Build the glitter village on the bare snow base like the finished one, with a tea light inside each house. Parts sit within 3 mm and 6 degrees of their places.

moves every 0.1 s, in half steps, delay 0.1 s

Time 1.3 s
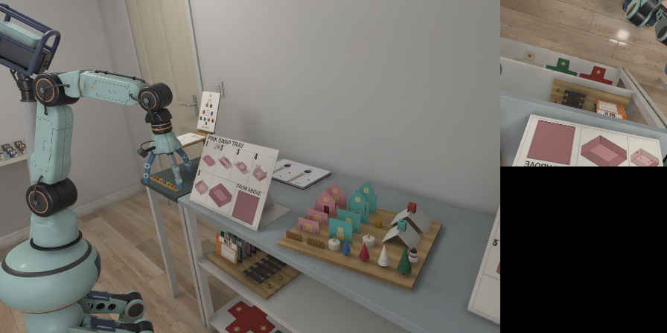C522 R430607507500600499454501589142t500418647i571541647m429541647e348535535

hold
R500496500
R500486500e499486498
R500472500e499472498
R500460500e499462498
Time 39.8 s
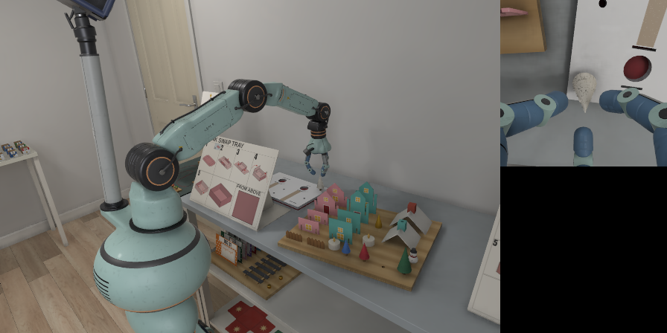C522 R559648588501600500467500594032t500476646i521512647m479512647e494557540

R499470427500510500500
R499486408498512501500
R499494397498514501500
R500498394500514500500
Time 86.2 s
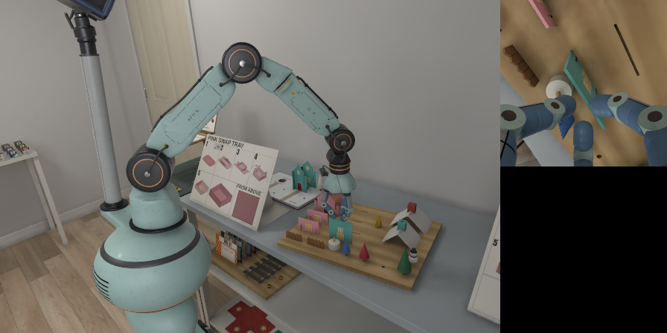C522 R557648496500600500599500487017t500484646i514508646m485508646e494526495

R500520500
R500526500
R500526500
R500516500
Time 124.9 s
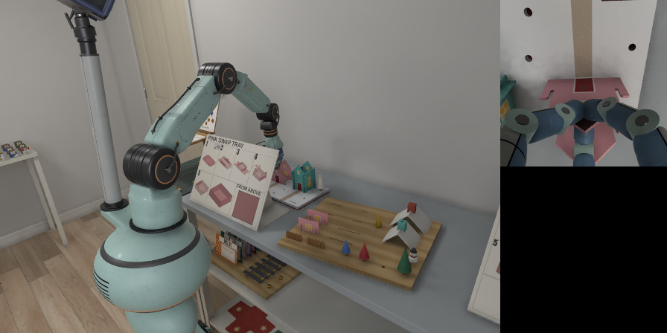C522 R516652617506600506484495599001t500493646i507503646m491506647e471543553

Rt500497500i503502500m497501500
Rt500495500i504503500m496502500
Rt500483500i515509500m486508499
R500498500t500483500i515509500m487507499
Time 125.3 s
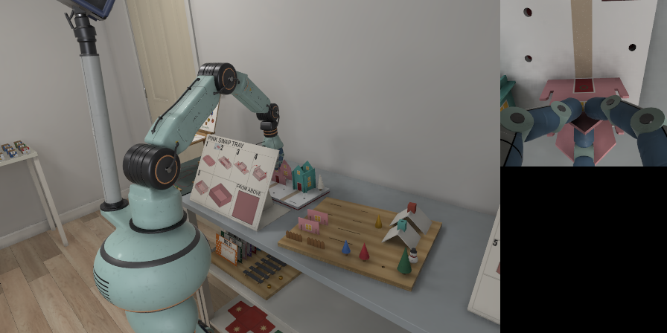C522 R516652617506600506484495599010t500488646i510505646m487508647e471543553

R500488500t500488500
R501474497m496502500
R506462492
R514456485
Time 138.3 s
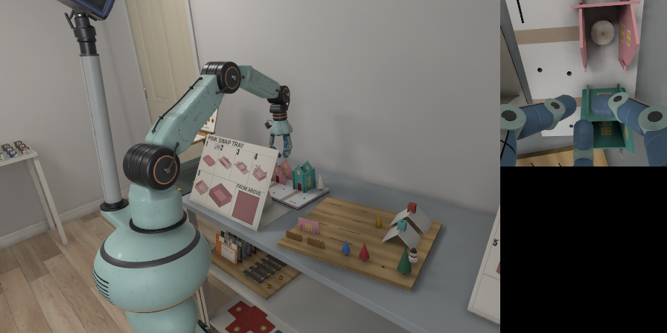C522 R526636607501600494599500511016t500484646i514508647m486508646e475540548

R537518401502508499500
R533518404502506499500
R530518401500508500500
R530520401500508500500
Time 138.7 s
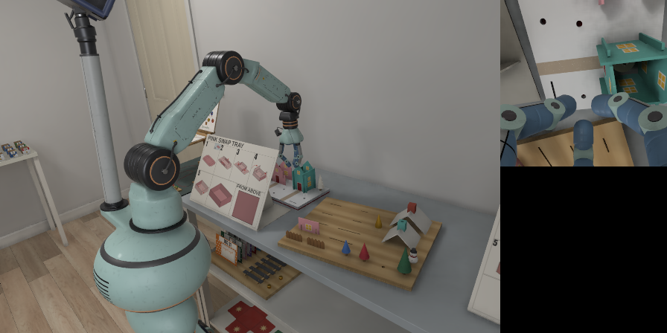C522 R534639586501600496600499505016t500484646i514508647m486508646e479532538

R528518400502508499500
R523518399502508499500
R517518399500508500500
R512520399500508500500
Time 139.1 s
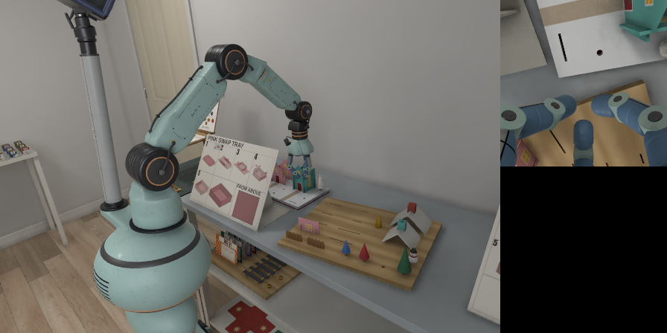C522 R539643564501600497600499499016t500484646i514508647m486508646e482528528

R506518399502508499500
R499518395502508499500
R490518396500506500500
R483520398500506500500
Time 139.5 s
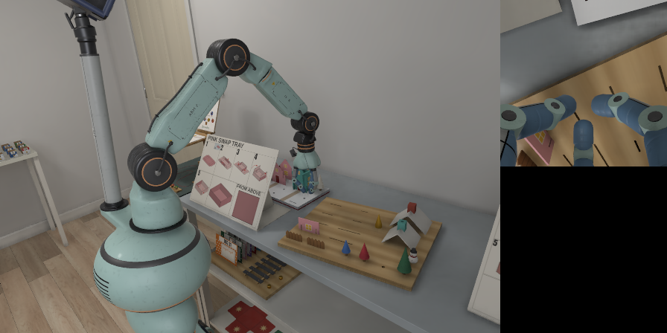C522 R540648542501600499600499493016t500484646i514508647m486508646e484524518

R480522401500508500500
R480522408500508500500
R483524425
R490524451500502500500
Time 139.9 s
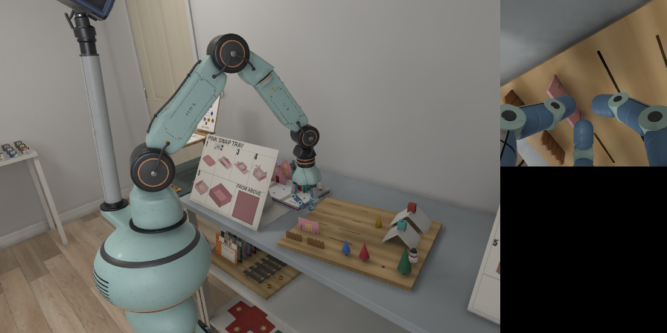C522 R536652520500600499599499488016t500484646i514508647m486508646e485521508

R494516477
R497506492
hold
hold
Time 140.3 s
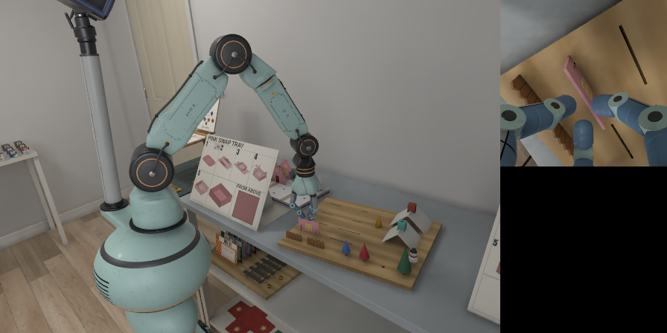C522 R535656514500600500599499487016t500484646i514508647m486508646e487521505

R501510502t500493500i506503500m494504500
R501520502
R500526500
R500524500
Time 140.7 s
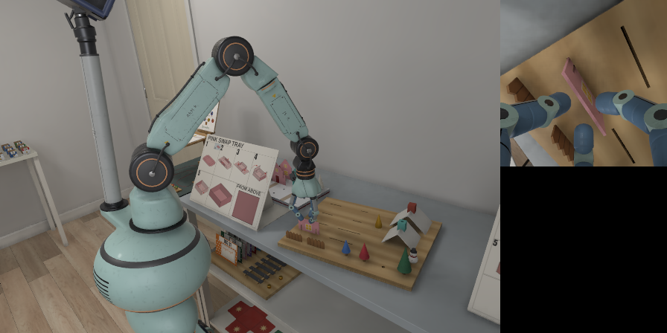C522 R535658514500600499599499487027t500478646i519511647m482511646e488523506

R500516500
hold
hold
R500502500t500504500i495498500m504498500
hold
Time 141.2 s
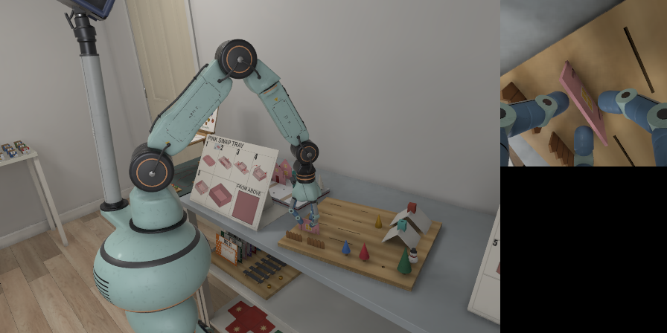C522 R535661514500600499599499487029t500477646i520511647m481511646e490525506

R500502500t500504500i495497500m504498500
Rt500504500i495497500m504497500
Rt500504500i495497500m504497500
Rt500504500i495497500m504497500
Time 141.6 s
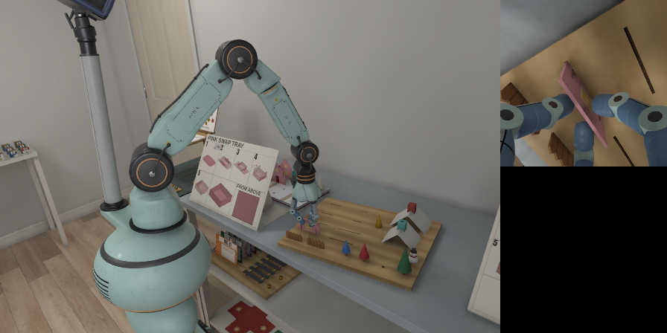C522 R535661514500600499599499487017t500483646i514508647m486508647e490525506

Rt500504500i495497499m504498500
Rt500504500i495497499m504498500
Rt500504500i495497500m504498500
Rt500505500i500499500m501500500
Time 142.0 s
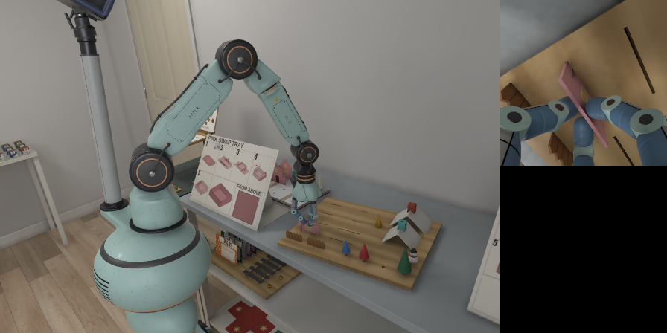C522 R535661514500600499599499487007t500488647i509505647m489506647e490525506

Rt500505500i500500499
R500500500t500506500
R500492500t500503498i494496497m505497498
R500484500t500507495i486491492m512493493
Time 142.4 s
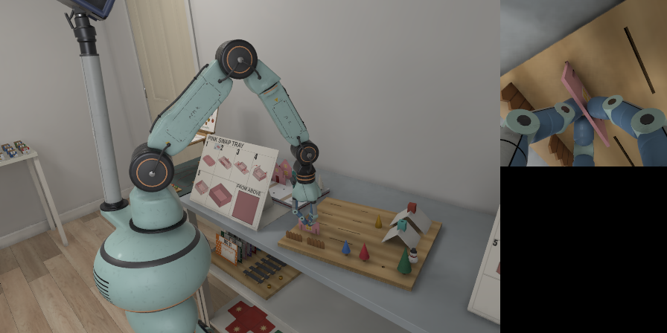C522 R535661514500600499599500487005t500492648i510507647m490506647e490525506

R500478500t500512492i480487487m517490489
R500474500t500514492i479487486m517492489
R500470500501500502500
R500470500m516494490
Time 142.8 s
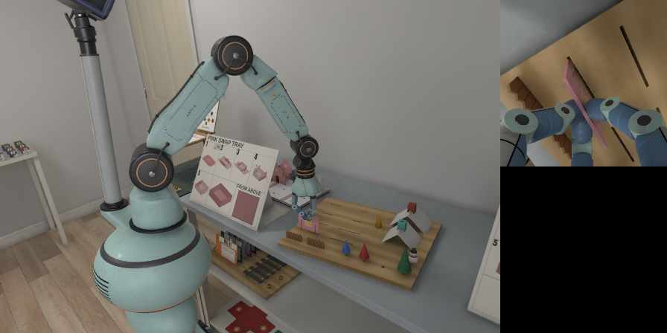C522 R535656514500600499599500487000t500493646i508505647m493502645e488522506

R500482500i481488487
R500494500m516495490
hold
hold
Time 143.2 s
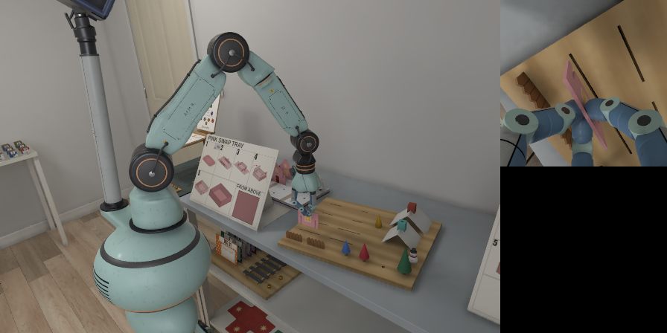C522 R535653514500600500599500487000t500493646i508505647m494502645e485520505

R501476502
R501448504i481486486
R503422516500494500500
R506414530500488500500m517496490
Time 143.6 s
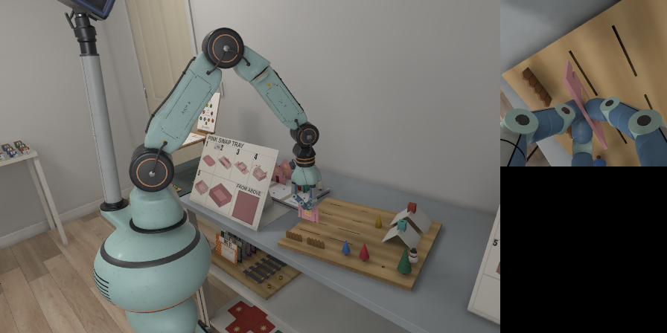C522 R535645515500600500599500487000t500493646i508505647m494502645e482517504

R513418551501480502500
R517436568501472502500
R521460582503468501500
R521480588503466501500
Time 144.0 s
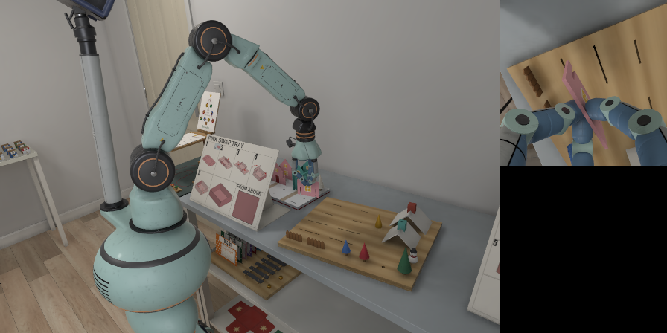C522 R538629527500600500600500505000t500493646i508505647m494503645e474512506

R520494590503464501500
R515498590503462501500t501513492i482485486m517497490
R508500588502464499500
R502500588502464499500
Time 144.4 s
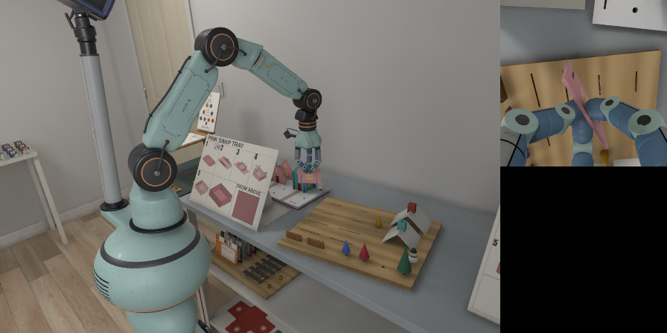C522 R542628546498600501595501531000t500493646i508505647m494503645e477516514

R498500589504464501500
R496498588504464501500
R491500587502464499500
R486500589502464499500t501512493m517498491
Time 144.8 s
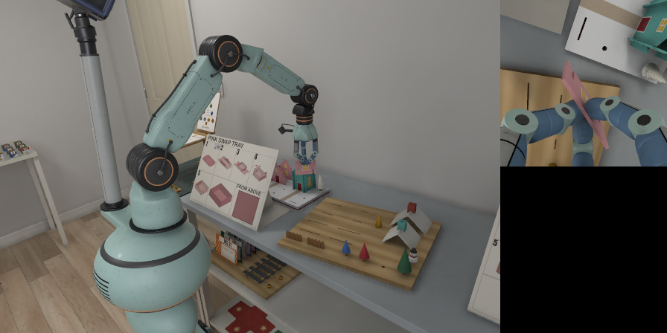C522 R541627565498600502583501556000t500493646i508505647m494503645e479521522

R483498588504464501500
R482498584504464501500
R478500585504464499500
R476502586504466499500
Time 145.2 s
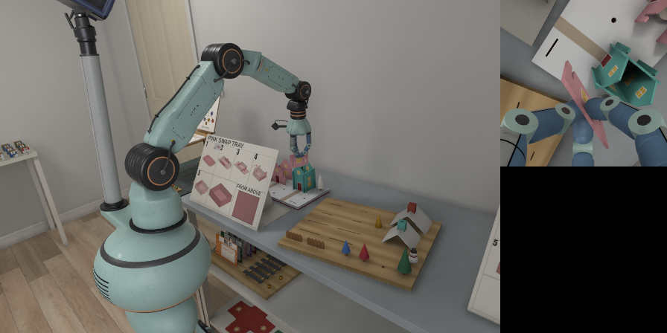C522 R538627584497600503565500576000t500493646i508505647m494503645e479527531

R476506586504466501500
R478512585504464501500
R478528585504464499500t501512493i481485486m517499491
R478544579504468499500
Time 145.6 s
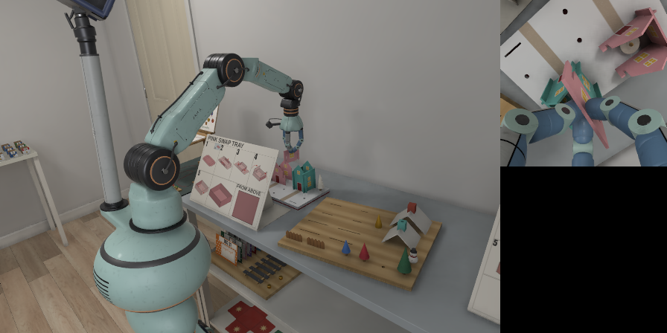C522 R533629603496600504542498591000t500493646i508505647m494503645e479535541

R484560558502476499500
R491570537502484499500
R496560518
R499542504
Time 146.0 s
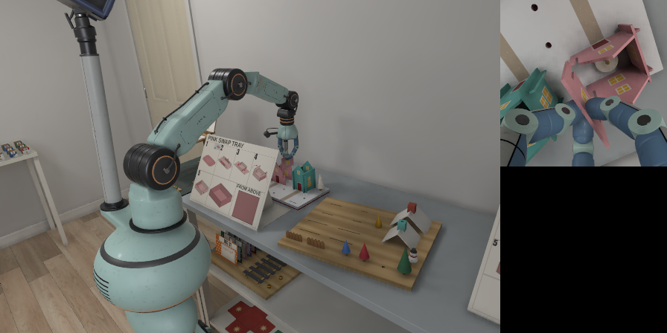C522 R530642615496600504527497596000t500493646i508505647m494503645e479548550

R500522500t501512493i481484485m517500492
hold
Rt500513492i480488486m516491489
hold
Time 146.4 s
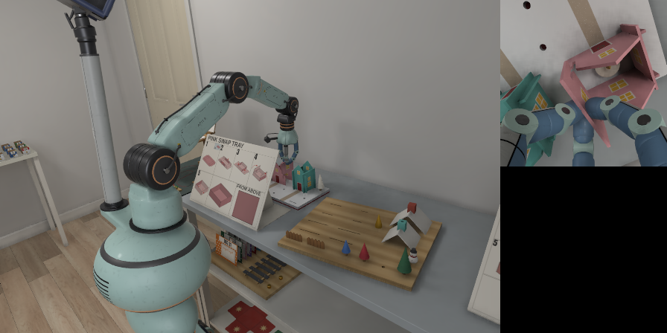C522 R530646615496600505527496596000t500493646i509505647m494503645e480550551

hold
R500500500502502499500
R500502500502504499500
R498502501500506500500
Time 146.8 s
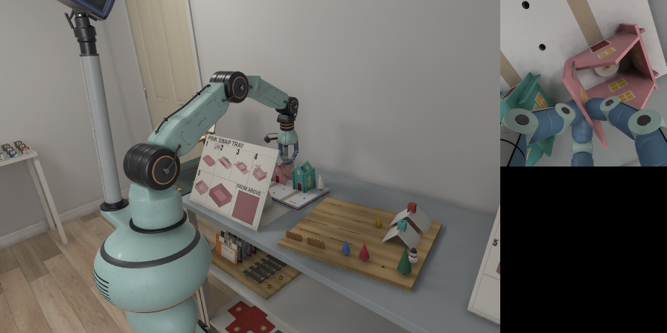C522 R530646615497600506528496596000t500493646i508505647m494502645e480550551

R498502501500506500500
R498502501501506497500
R498502501501506497500
R500504500
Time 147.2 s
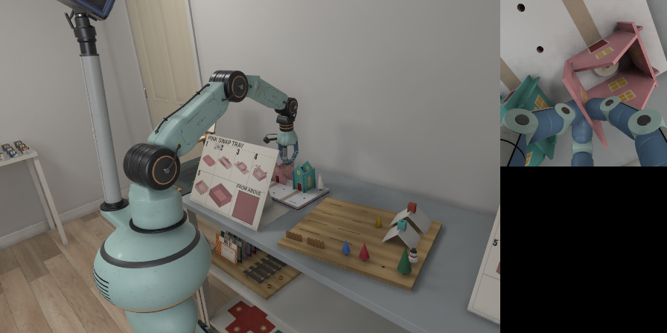C522 R529647615498600506533495594000t500493646i508505647m494502645e480549551

R500508500
R500512500
R498512501
R498512501
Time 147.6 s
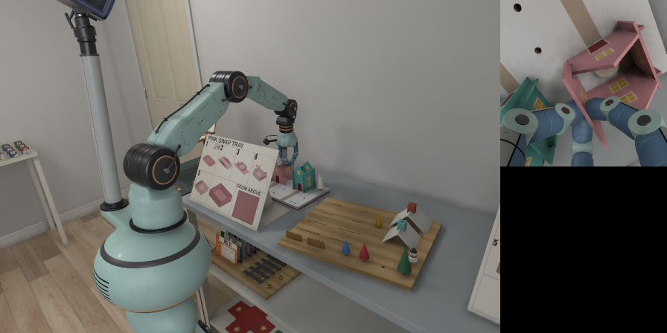C522 R529649615498600506533495594000t500493646i508505647m494502645e480550551

R500512500
R500514500
R500514500
R500518500
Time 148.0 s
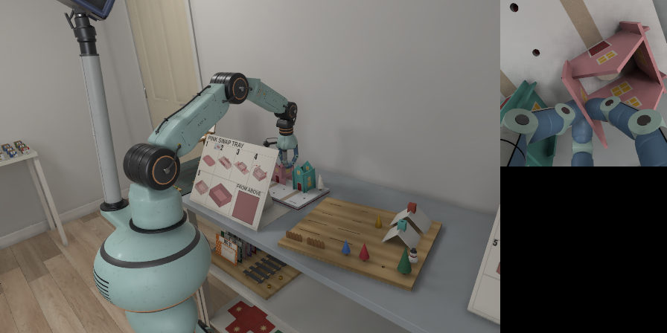C522 R529652615498600506533495594000t500493646i508505647m494502645e480551552

R500522500
R500524500
R500526500
R501520502
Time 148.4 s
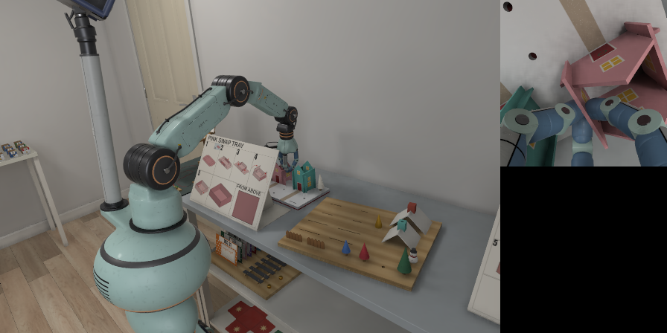C522 R529656615498600506533495594000t500493646i508505647m494502645e481554552

R500514500
R500506500
hold
R500500500
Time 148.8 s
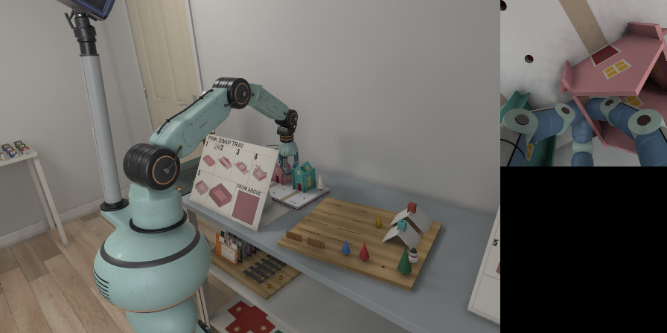C522 R529659615498600506533495594000t500493646i508505647m494502645e481556553

hold
Rt500510494i485490490m512494492
R500502500t500503498i495496497m504498497
Rt500499500i501501500m499501500
R500502500t500497500i502502500m497502500
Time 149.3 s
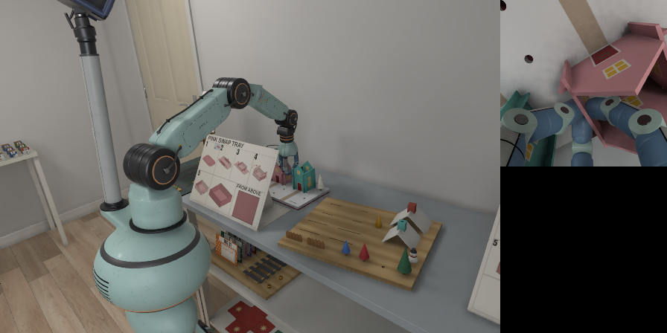C522 R529659615498600506533495594001t500492646i509505647m493502645e481556553

Rt500495500i504502500m496503500
Rt500493500i505503499m495504501
R500498500i504502499m495504501
R500486500i502501500m497503501
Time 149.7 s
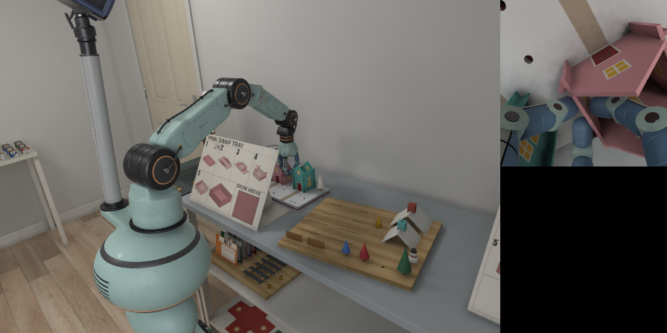C522 R529659615498600506533495594013t500485646i513508646m489506646e481556553

R500470500
R503448497t500500501
R507430489
R516418472
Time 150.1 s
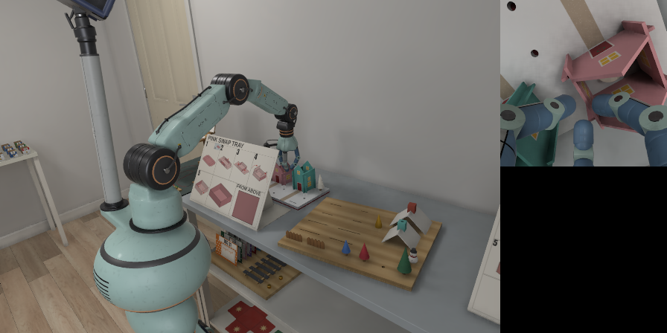C522 R530651615498600506533495594016t500484647i515509647m487508646e480552552

R526420453498498501500
R539436434498494501500
R549460418498494501500
R552482411497494499500
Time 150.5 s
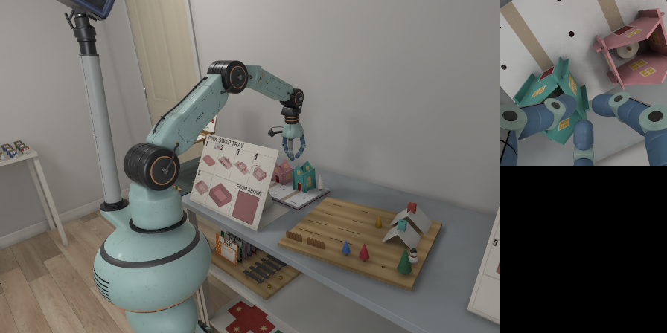C522 R536636603498600506531495595016t500484647i515509647m487508646e480541544

R553498406497494499500
R554508402497494499500
R549514401497494499500
R543514397497494499500
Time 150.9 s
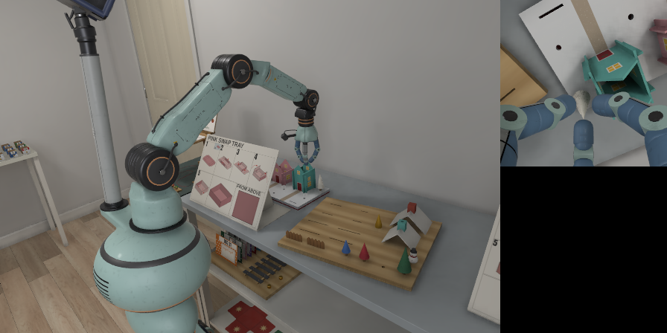C522 R548636582499600505527496596016t500484647i515509647m487508646e485536534

R537514397499494498500
R530516395497494499500
R526516394497494499500
R521514394497494499500
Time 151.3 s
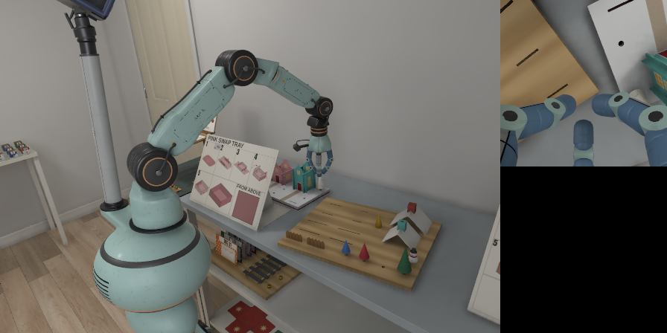C522 R555639559499600504522497597016t500484647i515509647m487508646e489532524

R516514391497492499500
R511514393497492499500
R508514392497494499500
R505514389497494499500
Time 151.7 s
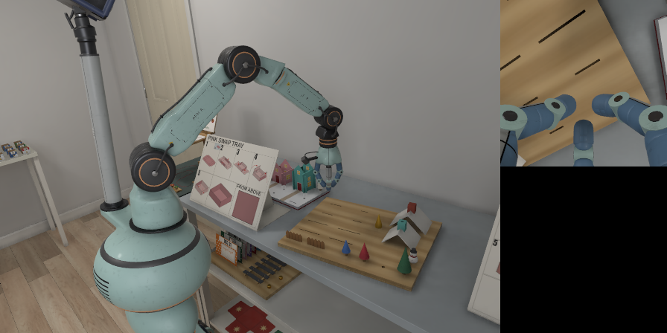C522 R558642536499600503517497599016t500484647i515509647m487508646e491529514

R502514392497494499500
R499516391497494499500
R499516391497494499500
R499514391497494499500
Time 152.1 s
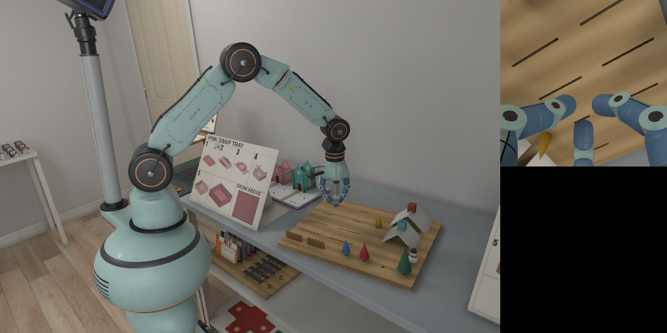C522 R558646512500600502512498599016t500484647i515509647m487508646e493527503

R498514393498494501500
R497518391496494501500
R499522397496494499500
R499524416497496499500
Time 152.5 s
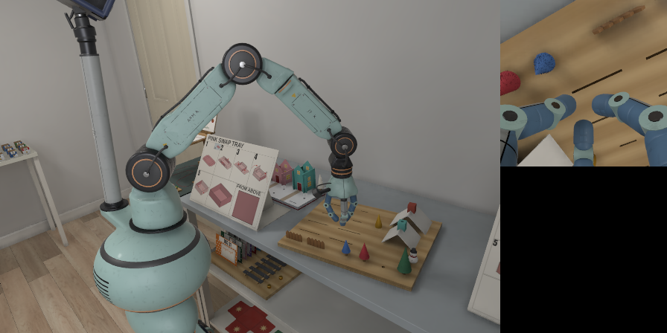C522 R558649488500600500507500600016t500484647i515509647m487508646e495527493

R498522444
R499514473498498501500
hold
R500500500
